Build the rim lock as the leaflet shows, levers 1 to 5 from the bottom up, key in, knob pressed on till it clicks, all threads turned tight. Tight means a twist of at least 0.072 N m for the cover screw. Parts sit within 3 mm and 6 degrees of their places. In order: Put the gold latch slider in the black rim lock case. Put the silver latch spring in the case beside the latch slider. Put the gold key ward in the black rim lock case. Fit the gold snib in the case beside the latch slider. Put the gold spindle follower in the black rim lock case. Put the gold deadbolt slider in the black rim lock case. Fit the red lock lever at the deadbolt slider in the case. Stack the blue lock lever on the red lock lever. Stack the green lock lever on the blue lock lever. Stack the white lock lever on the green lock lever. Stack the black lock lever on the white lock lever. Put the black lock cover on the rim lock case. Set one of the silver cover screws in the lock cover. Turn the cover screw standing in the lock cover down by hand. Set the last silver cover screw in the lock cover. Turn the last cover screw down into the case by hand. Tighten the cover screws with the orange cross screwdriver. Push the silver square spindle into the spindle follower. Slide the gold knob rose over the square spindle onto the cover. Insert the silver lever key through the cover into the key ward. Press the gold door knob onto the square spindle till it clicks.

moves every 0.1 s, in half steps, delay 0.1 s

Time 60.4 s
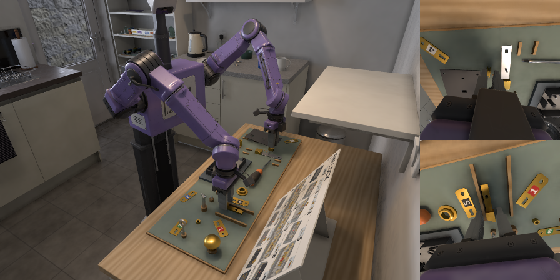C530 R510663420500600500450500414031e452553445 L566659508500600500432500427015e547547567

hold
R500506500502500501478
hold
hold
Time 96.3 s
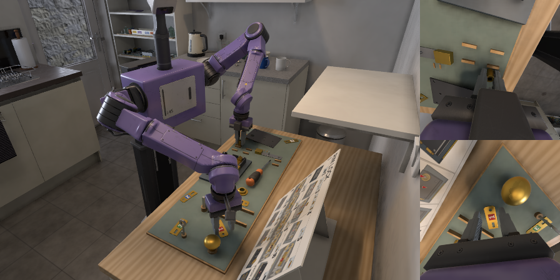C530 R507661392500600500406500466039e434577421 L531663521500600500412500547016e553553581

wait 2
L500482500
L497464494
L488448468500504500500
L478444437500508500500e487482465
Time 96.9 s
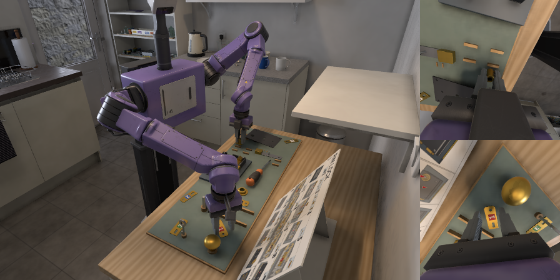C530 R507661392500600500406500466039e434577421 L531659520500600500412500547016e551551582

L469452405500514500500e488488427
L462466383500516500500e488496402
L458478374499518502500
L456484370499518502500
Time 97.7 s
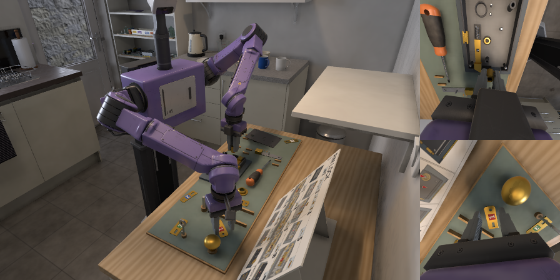C530 R507661392500600500406500466039e434577421 L519650483501600501422500563016e544552550

L458490371499518502500
L461498382497516501500
L469516407497512501500
L477532434497508501500
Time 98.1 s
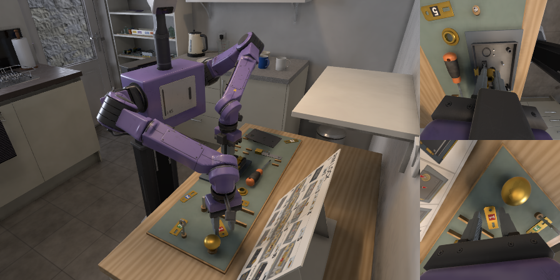C530 R507661392500600500406500466039e434577421 L512649464500600501428499569016e538559535

L488538464
L496536482
L501524494498502499500
hold
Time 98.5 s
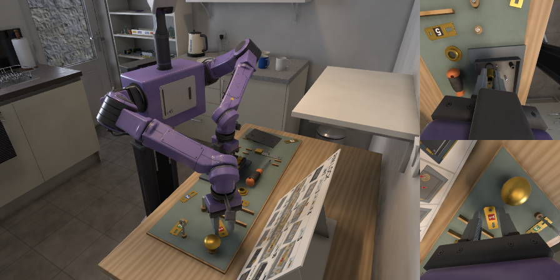C530 R507661392500600500406500466039e434577421 L511655459500600500429500571016e536563530

hold
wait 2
L502502501
L502504501
L500512500500498500500
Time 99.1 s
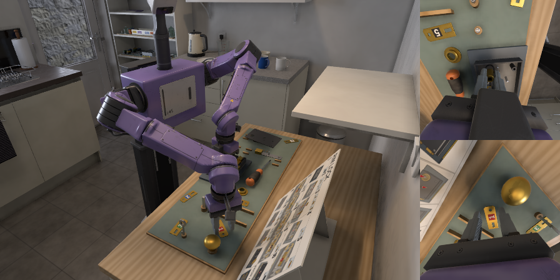C530 R507661392500600500406500466039e434577421 L511655459500600500430500571016e536563530

L500516500
L500520500
L500518500
hold
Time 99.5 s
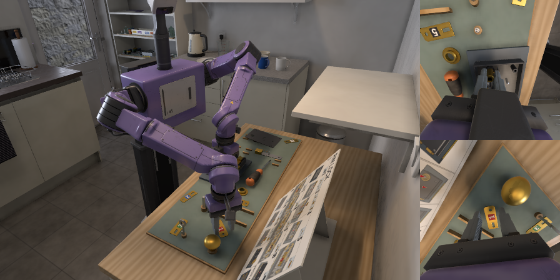C530 R507661392500600500406500466039e434577421 L511658459500600500429500570016e536564529

hold
hold
hold
L499500502500500500510
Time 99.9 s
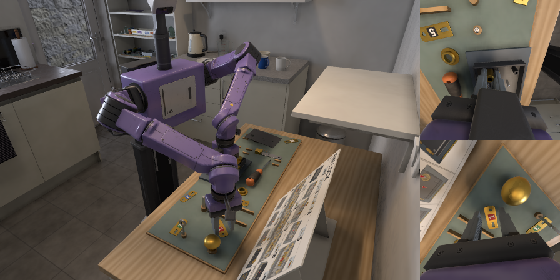C530 R507661392500600500406500466039e434577421 L511659459500600500429500570016e536565529

L500500500500500500505
hold
hold
L499490502e507502504
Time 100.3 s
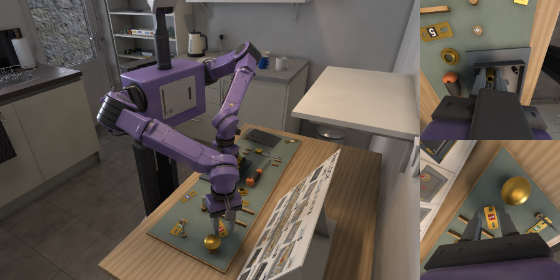C530 R507661392500600500406500466039e434577421 L511659459500600500429500570021e536565529

L501470503
L513456518500482500515
L535452545500450500500
L555464574500418500500
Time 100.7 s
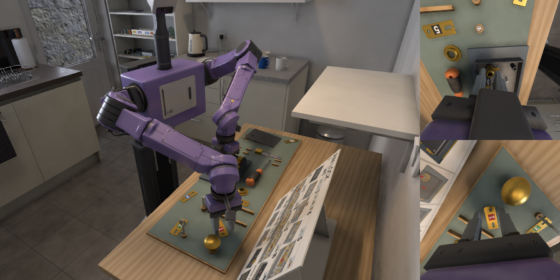C530 R507661392500600500406500466039e434577421 L513654461500600500423500564021e537561533

L571480595500396500500
L577496607500384500500e509434583
L580504611502380501500e505440581
L580508611502378501500e500446578
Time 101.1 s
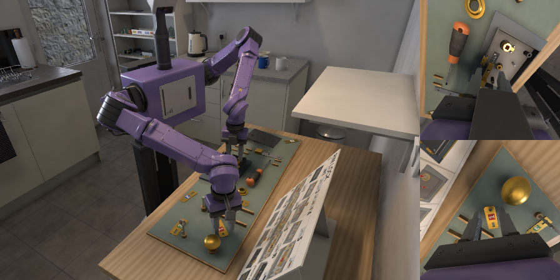C530 R507661392500600500406500466039e434577421 L524652477500600499401500511036e539550545

L582510612502376501500
L580510611502376501500
L578510610500380500500
L574510601500388500500
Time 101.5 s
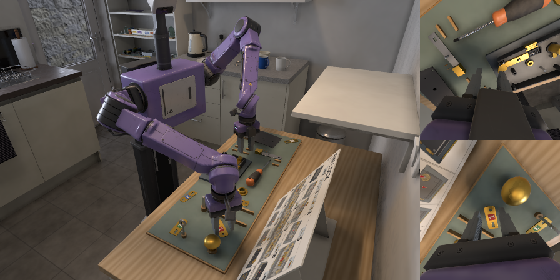C530 R507661392500600500406500466039e434577421 L537653494500600500416500446036e537542557

L565512589500402500500e486474542
L550516567502426501500
L531520543503454499500
L515520522503476499500
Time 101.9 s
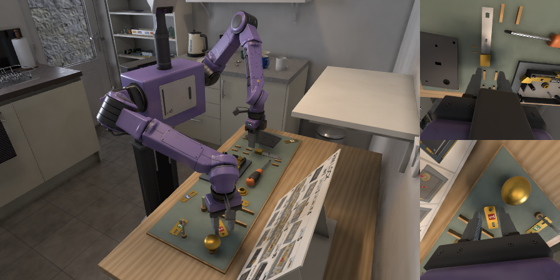C530 R507661392500600500406500466039e434577421 L546656506500600499448499415036e535539562

hold
L503506504500496500500
hold
hold
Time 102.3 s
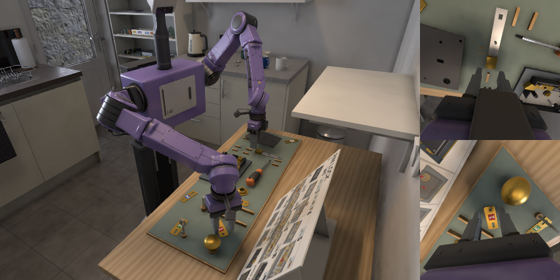C530 R507661392500600500406500466039e434577421 L546657507500600500452500412036e535539561

hold
hold
L498510499500500500496
L497522501500498500500
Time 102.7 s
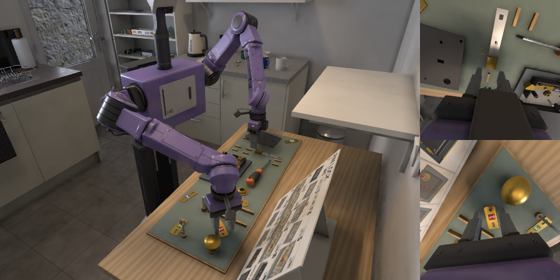C530 R507661392500600500406500466039e434577421 L547658507500600500452500412032e535539561

L497536501
L497540501
L500536500
L500528500
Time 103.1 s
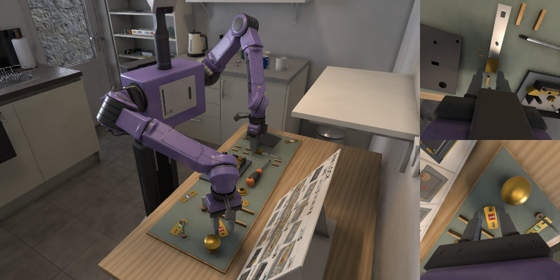C530 R507661392500600500406500466039e434577421 L546663507500600500453500412032e536541557

L500518500
hold
hold
hold
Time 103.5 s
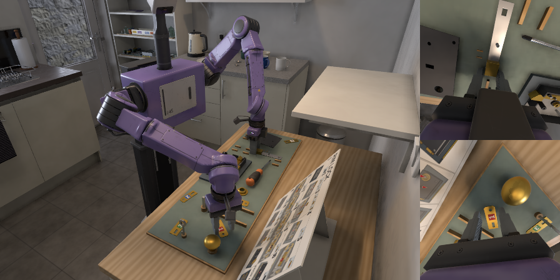C530 R507661392500600500406500466039e434577421 L546666507500600500453500412032e537542555

hold
L500500500500500500481
hold
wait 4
L500478500500502500500
